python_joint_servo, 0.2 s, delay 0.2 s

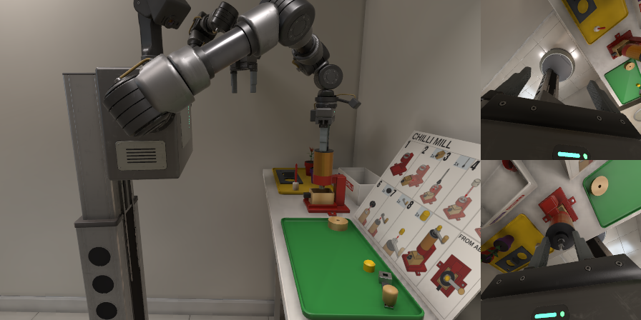R joints 124 -8 -124 75 -60 42 20, 562 2 206, 0 0 -100, -44 -90 0, 44. L joints 163 36 -114 129 -71 58 -148, 326 240 385, 0 0 -100, 52 -85 0, 110. Torso joints 740. Camera 240 -866 364, 6 97 -22, 100 -7 -1
right.servo_j([2.162, -0.137, -2.167, 1.311, -1.049, 0.729, 0.355])
right.gripper.move(0.044)
left.servo_j([2.837, 0.626, -1.987, 2.244, -1.232, 1.011, -2.589])
left.gripper.move(0.110)
torso.move(0.740)

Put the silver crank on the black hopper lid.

right.servo_j([2.240, -0.120, -2.169, 1.296, -1.085, 0.812, 0.305])
left.servo_j([2.837, 0.625, -1.986, 2.245, -1.231, 1.012, -2.586])
